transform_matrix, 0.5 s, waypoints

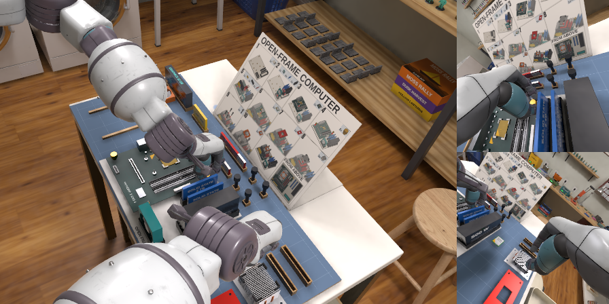R 751 -429 183, 0 0 -100, 95 32 0, 10, tips 21 36 154, 24 79 155, 9 54 93. L 797 -112 52, 0 0 -100, -86 -52 0, 10, tips 22 -43 154, 34 -74 155, 9 -73 155. Camera 501 -738 926, 33 58 -75, 91 -41 8
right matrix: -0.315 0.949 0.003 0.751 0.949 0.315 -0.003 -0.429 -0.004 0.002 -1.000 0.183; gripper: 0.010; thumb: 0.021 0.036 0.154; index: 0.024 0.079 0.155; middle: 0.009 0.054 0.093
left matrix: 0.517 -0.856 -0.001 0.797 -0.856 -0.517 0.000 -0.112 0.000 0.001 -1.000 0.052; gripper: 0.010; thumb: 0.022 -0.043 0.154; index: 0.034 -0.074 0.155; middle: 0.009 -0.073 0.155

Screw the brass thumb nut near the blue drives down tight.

right matrix: -0.316 0.949 0.003 0.751 0.949 0.316 -0.003 -0.429 -0.004 0.002 -1.000 0.183; gripper: 0.009; index: 0.023 0.078 0.155; middle: 0.009 0.054 0.092
left matrix: 0.486 -0.874 -0.002 0.797 -0.874 -0.486 0.000 -0.112 -0.001 0.002 -1.000 0.051; gripper: 0.000; thumb: 0.025 -0.071 0.143; index: 0.032 -0.060 0.150; middle: 0.008 -0.061 0.149
